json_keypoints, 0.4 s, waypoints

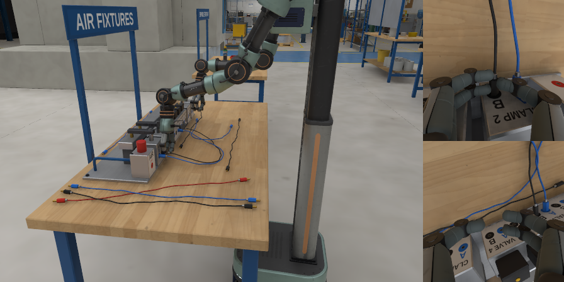R 472 -159 92, 4 29 -95, 16 94 30, 23, tips 0 -21 129, 12 20 131, -12 20 131. L 493 271 34, -3 24 -97, -4 97 24, 4, tips 0 13 129, 12 -8 131, -12 -10 131. Base. Camera 31 1460 584, 21 -91 -37, -98 -22 -1
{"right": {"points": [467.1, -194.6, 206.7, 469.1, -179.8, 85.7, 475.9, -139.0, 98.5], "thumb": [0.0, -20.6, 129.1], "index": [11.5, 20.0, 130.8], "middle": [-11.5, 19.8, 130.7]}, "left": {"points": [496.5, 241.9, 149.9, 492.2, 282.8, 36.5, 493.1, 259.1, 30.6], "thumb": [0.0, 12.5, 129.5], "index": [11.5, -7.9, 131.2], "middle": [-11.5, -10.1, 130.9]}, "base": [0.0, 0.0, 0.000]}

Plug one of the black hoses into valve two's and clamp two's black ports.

{"right": {"points": [468.6, -194.5, 206.1, 470.2, -179.7, 85.1, 477.1, -138.9, 97.9], "thumb": [0.0, -20.5, 129.2], "index": [11.5, 20.2, 130.6], "middle": [-11.5, 20.4, 130.8]}, "left": {"points": [516.7, 243.2, 154.2, 514.3, 281.9, 40.2, 515.0, 262.5, 35.3], "thumb": [0.0, -12.6, 108.2], "index": [11.5, 13.6, 115.5], "middle": [-11.5, 12.8, 114.8]}, "base": [-0.2, 0.0, 0.000]}
